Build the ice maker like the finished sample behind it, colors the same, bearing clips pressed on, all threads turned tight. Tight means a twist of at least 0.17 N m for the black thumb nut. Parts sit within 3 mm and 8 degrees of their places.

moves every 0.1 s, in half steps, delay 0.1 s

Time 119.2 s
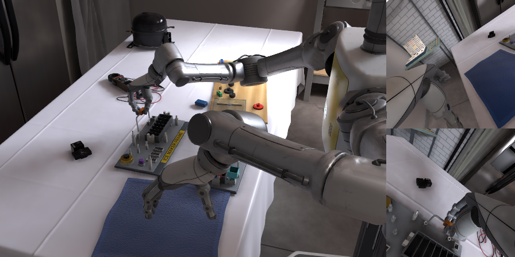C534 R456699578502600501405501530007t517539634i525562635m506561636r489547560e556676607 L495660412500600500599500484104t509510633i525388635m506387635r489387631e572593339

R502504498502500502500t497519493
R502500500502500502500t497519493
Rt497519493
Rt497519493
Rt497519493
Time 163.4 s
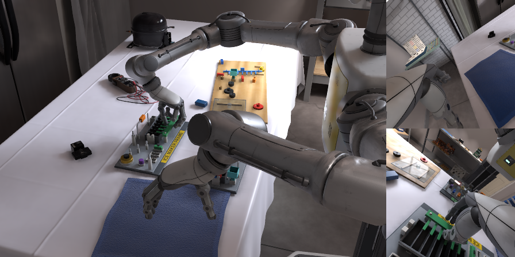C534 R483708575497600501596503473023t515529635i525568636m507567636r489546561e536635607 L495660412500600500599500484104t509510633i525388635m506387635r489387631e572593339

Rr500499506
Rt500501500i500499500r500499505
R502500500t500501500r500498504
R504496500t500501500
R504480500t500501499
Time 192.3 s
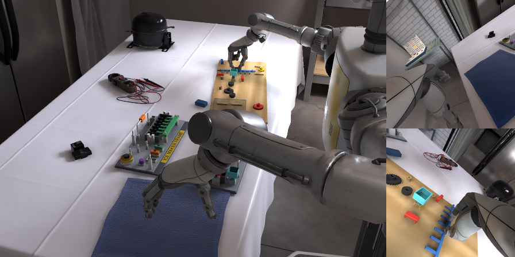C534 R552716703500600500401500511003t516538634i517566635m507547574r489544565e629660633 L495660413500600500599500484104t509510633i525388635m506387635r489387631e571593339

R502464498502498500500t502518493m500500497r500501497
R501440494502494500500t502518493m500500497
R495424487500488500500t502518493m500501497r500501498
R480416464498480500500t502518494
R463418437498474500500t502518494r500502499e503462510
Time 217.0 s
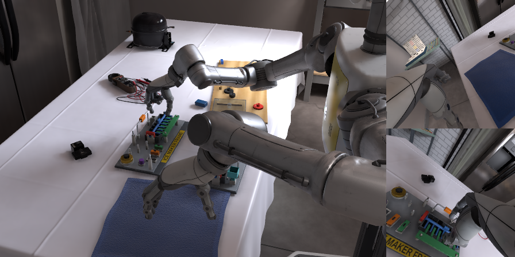C534 R474697577500600501406500533025t514522634i516580635m506547580r489543571e566682609 L495660412500600500599500484104t509510633i525388635m506387635r489387631e572593339

R563500620500498500500
R563500618
R563500618500498500500
R563498618
R563498618
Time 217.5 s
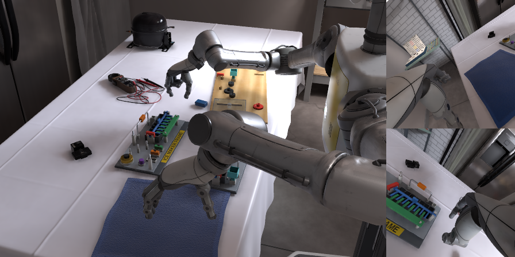C534 R490698608500600500405500531025t514522634i516580635m506547580r489543571e592675626 L495660412500600500599500484104t509510633i525388635m506387635r489387631e572593339

R563498618500498500500
R563500618
R561498618
R561498618
R563498618502498500500
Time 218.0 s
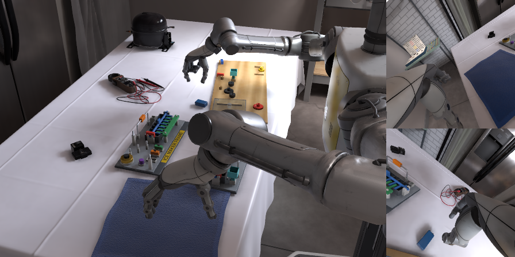C534 R506697639500600500405500530025t514522634i516580635m506547580r489543571e616665633 L495660412500600500599500484104t509510633i525388635m506387635r489387631e572593339

R563498618
R563498618
R561498618500498500500
R561500616
R560502609
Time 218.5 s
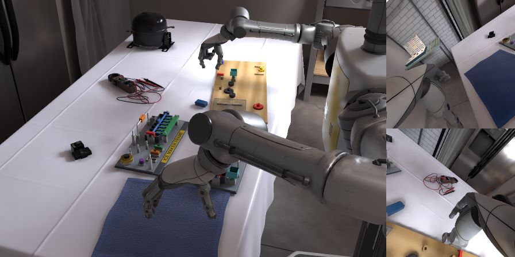C534 R522697669499600499404500528025t514522634i516580635m506547580r489543571e629655635 L495660412500600500599500484104t509510633i525388635m506387635r489387631e571593339

R554514597502500498500
R543528579
R529544550
R514552522
R504546504
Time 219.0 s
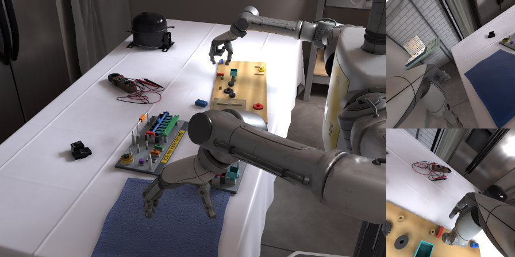C534 R533705690500600499404500527025t514522634i516580635m506547580r489543571e630654636 L495660413500600500599500484104t509510633i525388635m506387635r489387631e571593339

R502534500
R502518498
hold
hold
hold
R500498498500498500500
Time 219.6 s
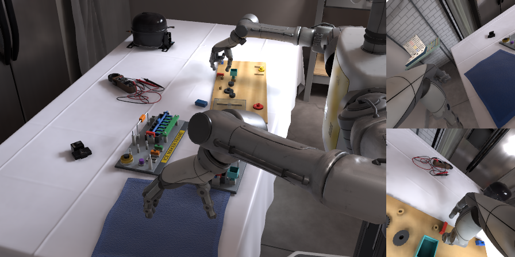C534 R533711690500600500404500528025t514522634i516580635m506547580r489543571e629658634 L495660413500600500599500484104t509510633i525388635m506387635r489387631e571593339

hold
hold
R502496498
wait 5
R500496496
hold
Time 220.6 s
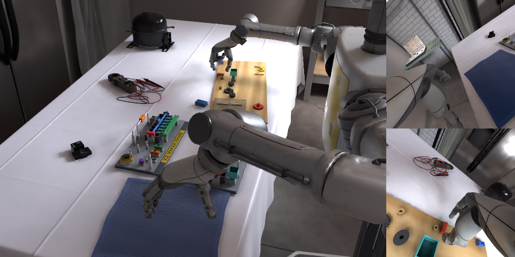C534 R533711690500600500404500527025t514522634i516580635m506547580r489543571e629658634 L495660413500600500599500484104t509510633i525388635m506387635r489387631e571593339

hold
hold
R502504498500502500500
R500510496
R500516496500502502500
R500518498
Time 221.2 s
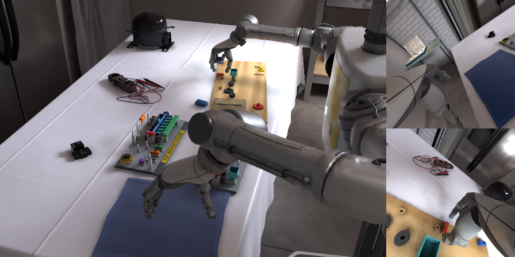C534 R533713690500600500404500528025t514522634i516580635m506547580r489543571e629659634 L495660413500600500599500484104t509510633i525388635m506387635r489387631e571593339

R502518498
R502512498
R502508498
R500506498
hold
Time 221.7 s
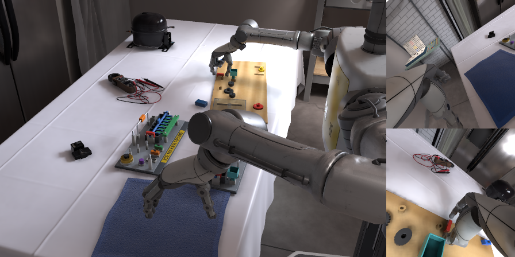C534 R533717690500600500404500528025t514522634i516580635m506547580r489543571e628661633 L495660413500600500599500484104t509510633i525388635m506387635r489387631e571593339

hold
R502498498
hold
Rt501502500i500498500
Rt501506500i500495500
hold
Rt501505500i500495500
Rt501505500i500495500
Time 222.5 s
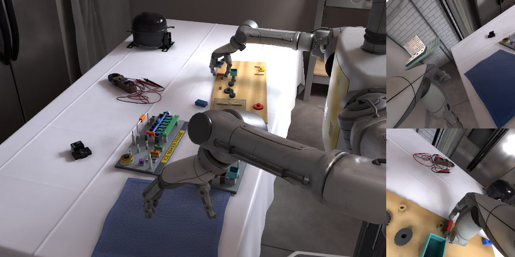C534 R532718690500600500404500528019t515527634i517576636m506547580r489543571e628662633 L495660413500600500599500484104t509510633i525388635m506387635r489387631e571593339

Ri500495500
Rt500501500i500498500
Rt501513496i501486496m500500499r500500498
Rt503526491i504474491m500500496r500500497
Rt504535486i506466486r500500497
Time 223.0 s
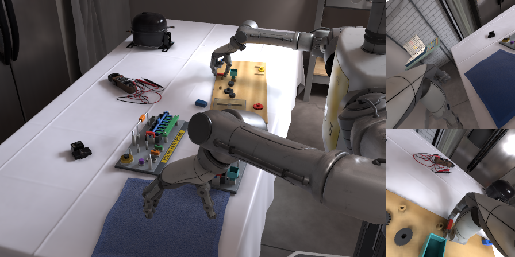C534 R532718690500600500404500528013t515530634i516572635m507547579r489544570e628662633 L495660413500600500599500484104t509510633i525388635m506387635r489387631e571593339

Rt503534486i505467486m500500497r500500497
Rt504534486i506466485m500500497r500500497
Rt503534486m500500497r500500497
Rt503533486m500500497r500500497
Rt503533486m500500497r500501497
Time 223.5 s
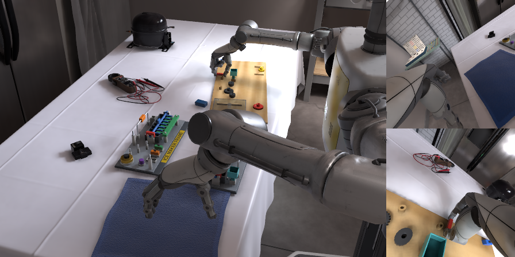C534 R532718690500600500404500528012t515532634i517572635m507547574r489544566e628662633 L495660413500600500599500484104t509510633i525388635m506387635r489387631e571593339

R502494498t503533486m500500497r500501497
R502480498t503533486m500500497r500501497
R500464498t503533487m500500497
R498442496t503533487m500501498r500501498
R495424487t503533487m500501498
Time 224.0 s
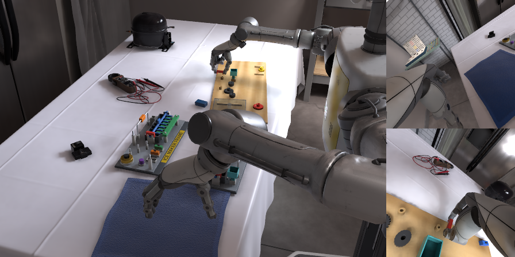C534 R532713689500600500404500528012t515531634i517572635m507547569r489545561e629660634 L495660413500600500599500484104t509510633i525388635m506387635r489387631e571593339

R482416462502502502500t503534486m500501499r499502499
R465420434502502504500t503534486
R448438406t503534486
R440456391500500504500t503534487
R435474382499500506500t503534486
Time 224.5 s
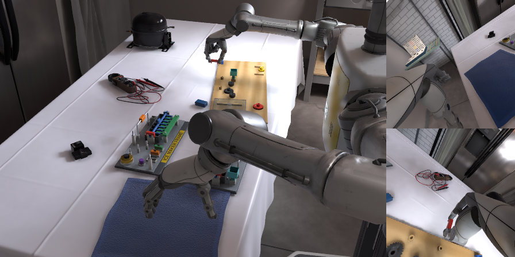C534 R524695674498600501404497529012t515531634i517572635m507548568r488547560e631653635 L495660412500600500599500484104t509510633i525388635m506387635r489387631e571593339

R433486380499500506500t503534486
R433494380501500506500t503534486
R433498380t503534486
R433498378499500506500t503534486
R433498380499500506500t503534486
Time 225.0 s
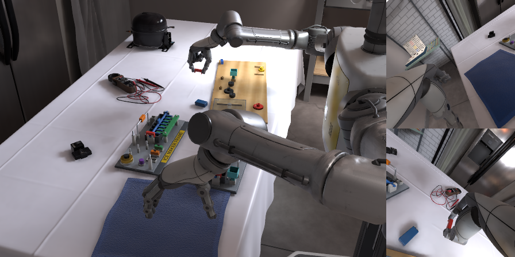C534 R506692644494600503405493530012t515531634i517572635m507548568r488547560e622660635 L495660413500600500599500484104t509510633i525388635m506387635r489387631e571593339

R433498380499500506500t503534486
R433498380501500506500t503534486
R435498382t503534486
R437500384500500504500t503534486
R443508395499500506500t503534486
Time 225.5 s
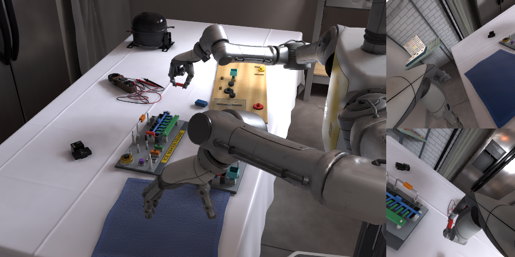C534 R488692613489599504405489530012t515531634i517572635m507548568r488547560e601672629 L495660412500600500599500484104t509510633i525388635m506387635r489387631e571593339

R454520412t503534486
R470538444t503534486
R485550472500500502500t503534486
R497548492t503534486
R502536498t503534486
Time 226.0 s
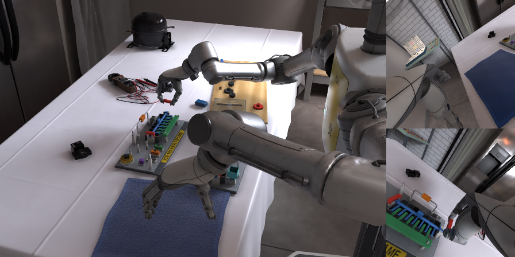C534 R478701597487599504406486530012t515531634i517572635m507548568r488547560e587682620 L495660412500600500599500484104t509510633i525388635m506387635r489387631e572593339

R504520500t502534486
Rt502533486
Rt502534486
Rt502534486
Rt502534486
Rt502534486
Rt502534486
Rt502534486
Rt502533486
Rt502533486
Rt502534486
Rt502533486
Rt502533486
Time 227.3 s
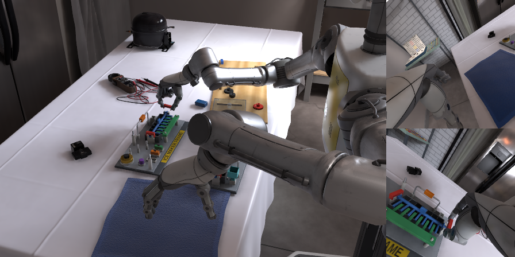C534 R479705597487599504406486530012t515531634i517572635m507548568r488547560e589684618 L495660412500600500599500484104t509510633i525388635m506387635r489387631e572593339

R502498502t502533486
Rt502533486
Rt502533487
Rt502533487
Rt502533486
R500502500502500500500t502533486
R500506500t502533486
R500508500502498498500t502533487
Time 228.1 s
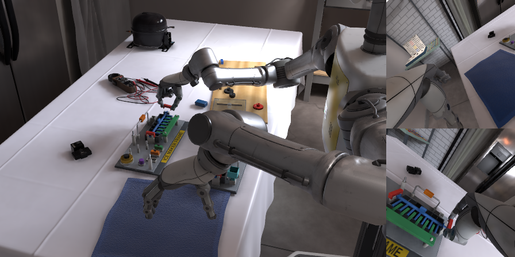C534 R478705597487599505406486530012t515531634i517572635m507548568r488547560e589684618 L495660412500600500599500484104t509510633i525388635m506387635r489387631e572593339

R500510500t502533487
R500510500t502533486
R500508500t502533486
R496504502t501533486
R494500503500500498500t501533486
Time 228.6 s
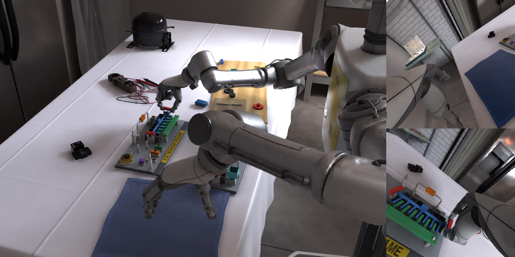C534 R478708597487599505405486529012t515531634i517572635m507548568r488547560e588685618 L495660412500600500599500484104t509510633i525388635m506387635r489387631e572593339

R494502503499500494500t501533487
R496502504495500487500t501534486i505467486
R496504502494500481500t501535486i505468486
R498502502494500483500t502535486
R500502502497500490500t501535486i502468486
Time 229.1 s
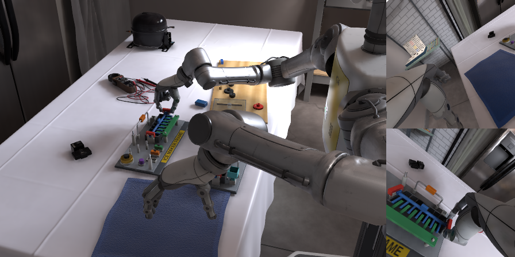C534 R477709597498600502405497530013t515530634i520570635m507548568r488547560e584683618 L495660412500600500599500484104t509510633i525388635m506387635r489387631e571593339

Rt502535486
R502500500t502535486
Rt502535486
R500502500t504541482i503463482
R500506500t504542481i503462481
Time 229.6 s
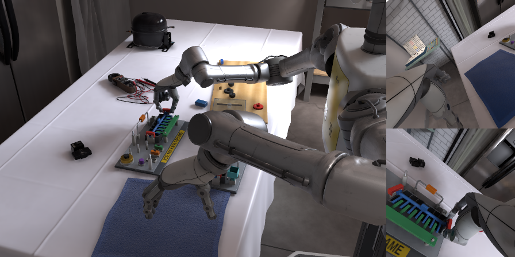C534 R477709597501600501405500530013t515530634i520570635m507548568r488547560e582682618 L495660412500600500599500484104t509510633i525388635m506387635r489387631e572593339

R500512500t505542481
R502516500t505543480
R502516502t504542481
R502520502t504542480
R502524502t504542481
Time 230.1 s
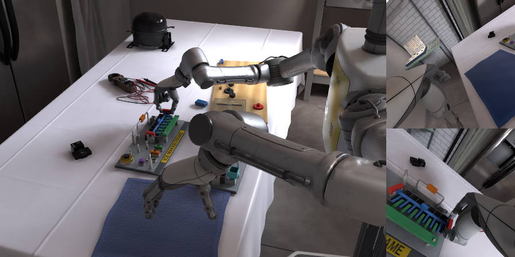C534 R477710597500600501404500530013t515530634i517570635m507548568r488547560e582682618 L495660412500600500599500484104t509510633i525388635m506387635r489387631e571593339

R502528502t505542481i506462481
R502530502t505542481
R500502504500500500500t505542481
R502502502t505543481
Rt505543481
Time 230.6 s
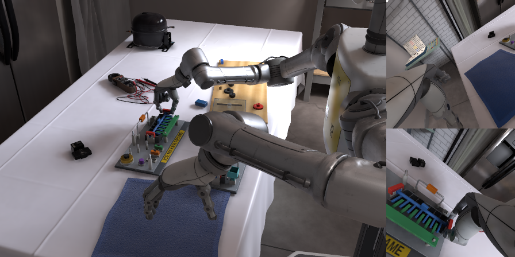C534 R477710597500600502404499530013t515529634i518569634m507548568r488547560e582683617 L495660412500600500599500484104t509510633i525388635m506387635r489387631e571593339

Rt506543480i506463482
R502504502t505543481
Rt505543481
R502504502498500498500t505543481
R502500502t506543481
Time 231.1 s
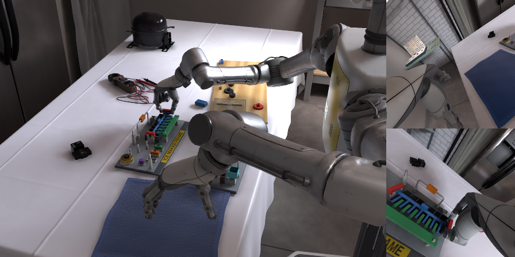C534 R477710597500600502404499530013t515530634i517570634m507548568r488547560e582683618 L495660412500600500599500484104t509510633i525388635m506387635r489387631e571593339

R502496502498500498500t506543480
Rt506543480
R502496502t506543480
Rt506543480
Rt506543480
Rt506543480
Rt505543480
Rt505543480
Rt505543480
Rt505539484i506465484
Rt501519495i502483495
Rt500499500i501500500
Ri500501500
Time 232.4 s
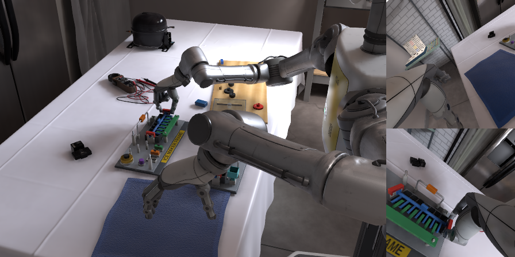C534 R477710597501600500404501529014t515529634i517570635m507548568r488547560e582682618 L495660412500600500599500484104t509510633i525388635m506387635r489387631e572593339

hold
Rt500500499i500501500
Rt500499500i500501500
Rt499495500i500505500m500500502r500499502
Rt499494500i499506500m500499506r500498505
Rt499497500r500499506
Rm500500507r501499506
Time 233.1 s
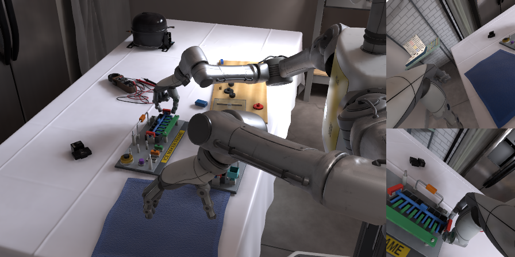C534 R477709597501600501404501530023t514523634i517576635m507548570r489546562e582682618 L495660412500600500599500484104t509510633i525388635m506387635r489387631e572593339

Rt500502500i500499500m500500506r501499505
R502496500m500500506r501498504
R502486500r500499503
R502472500
R507456513500504500500
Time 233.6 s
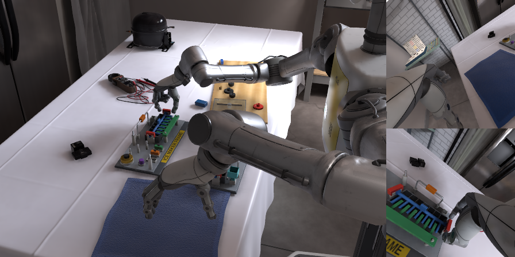C534 R477709597501600501404501530023t514524634i516578635m507547579r490544570e582682618 L495660412500600500599500484104t509510633i525388635m506387635r489387631e572593339

R515446530500512500500r500500501
R530456560500520500500
R542474589500526500500
R554490613500530498500
R559496621500532498500
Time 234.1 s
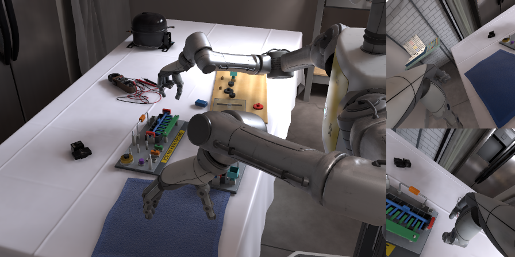C534 R482699609501600500409501541022t514524634i516578635m507547580r489544571e585677623 L495660412500600500599500484104t509510633i525388635m506387635r489387631e572593339

R558500625500532500500
R558500625500534500500e558478523
R558500625502534500500
R558498625502534500500
R559500623502532500500
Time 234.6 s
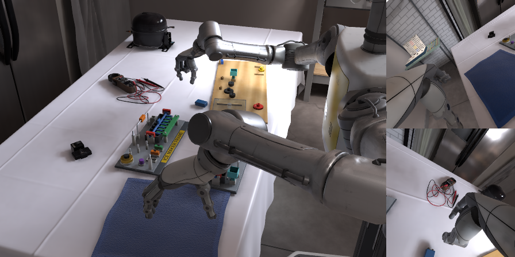C534 R497698641501600499425501566022t514524634i516578635m507547580r489544571e601672629 L495660412500600500599500484104t509510633i525388635m506387635r489387631e572593339

R559498623502532498500
R559498623502532498500
R558498625502534500500
R559500623502534500500
R559500623502534500500e503478510
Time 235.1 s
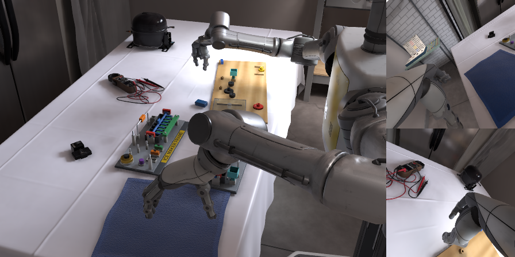C534 R512698673501600499447502585022t514524634i516578635m507547580r489544571e609668632 L495660412500600500599500484104t509510633i525388635m506387635r489387631e571593339

R559498623502534500500
R560498626502534500500
R559498623504532498500
R557500621504532498500
R550508608504530500500
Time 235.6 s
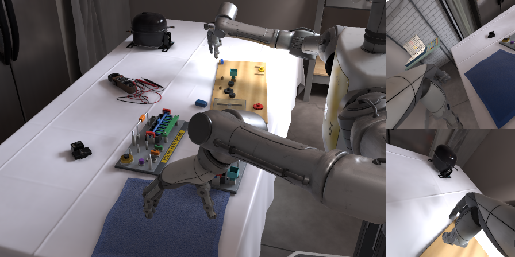C534 R527698706501600498475502597022t514524634i516578635m507547580r489544571e607662634 L495660413500600500599500484104t509510633i525388635m506387635r489387631e571593339

R544518593502526500500
R531536564502520498500
R516550534504514498500
R507552511504508498500
R502540500
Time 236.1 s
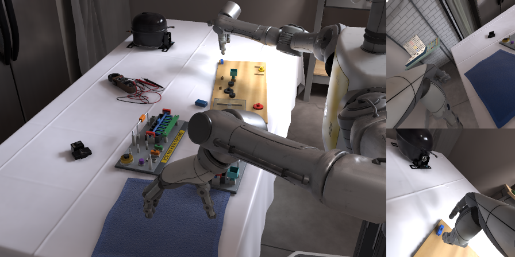C534 R537706727501600498495502600022t514524634i516578635m507547580r489544571e595659634 L495660413500600500599500484104t509510633i525388635m506387635r489387631e571593339

R500522498
hold
R500500496
hold
hold
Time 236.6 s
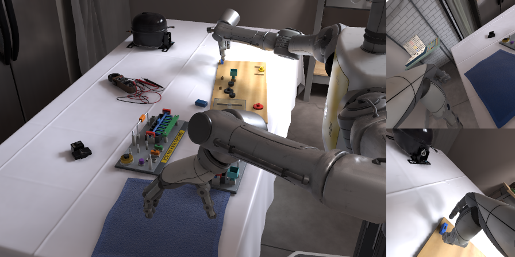C534 R537712727501600499497501600022t514524634i516578635m507547580r489544571e593661633 L495660413500600500599500484104t509510633i525388635m506387635r489387631e572593339

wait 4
R500496496
hold
R502496496
hold
hold
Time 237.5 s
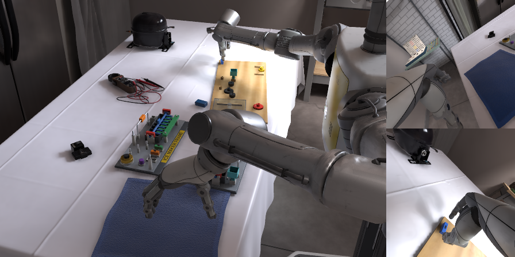C534 R537712727501600499497501600022t514524634i516578635m507547580r489544571e594662633 L495660413500600500599500484104t509510633i525388635m506387635r489387631e571593339

R500502496502498502500
R501508494502496502500
R502514496502496502500
R502514498
R502512498
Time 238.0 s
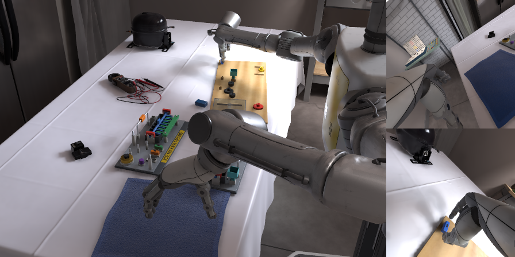C534 R537714727500600500494500600022t514524634i516578635m507547580r489544571e595663632 L495660413500600500599500484104t509510633i525388635m506387635r489387631e571593339

R500510498
R502506498
R500504498
hold
hold
